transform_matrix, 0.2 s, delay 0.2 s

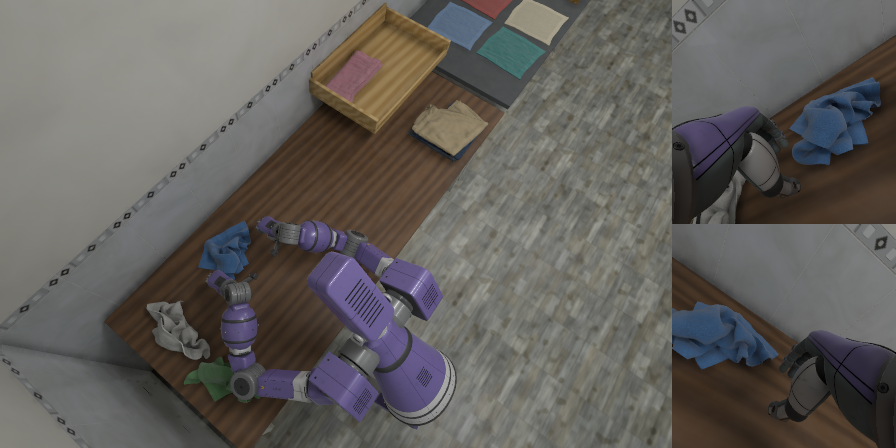R 641 -88 108, 11 -1 -99, 99 -5 11, 46, tips 15 16 124, 21 77 125, 4 77 125, -12 77 122. L 640 159 107, 11 0 -99, -99 -4 -11, 48, tips 15 -15 125, 21 -78 126, 4 -79 125, -13 -79 122. Base. Camera 83 254 1583, 23 -34 -91, -80 -60 2
right matrix: 0.049 0.993 0.106 0.641 0.999 -0.049 -0.008 -0.088 -0.003 0.106 -0.994 0.108; gripper: 0.046; thumb: 0.015 0.016 0.124; index: 0.021 0.077 0.125; middle: 0.004 0.077 0.125; ring: -0.012 0.077 0.122
left matrix: 0.042 -0.993 0.106 0.640 -0.999 -0.042 0.002 0.159 0.002 -0.106 -0.994 0.107; gripper: 0.048; thumb: 0.015 -0.015 0.125; index: 0.021 -0.078 0.126; middle: 0.004 -0.079 0.125; ring: -0.013 -0.079 0.122
base: 0.000 0.000 0.000

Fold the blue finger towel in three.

right matrix: 0.124 0.991 0.050 0.701 0.992 -0.124 -0.008 -0.080 -0.002 0.051 -0.999 0.098; thumb: 0.015 0.017 0.124
left matrix: 0.150 -0.988 0.046 0.703 -0.989 -0.150 0.004 0.152 0.003 -0.046 -0.999 0.099
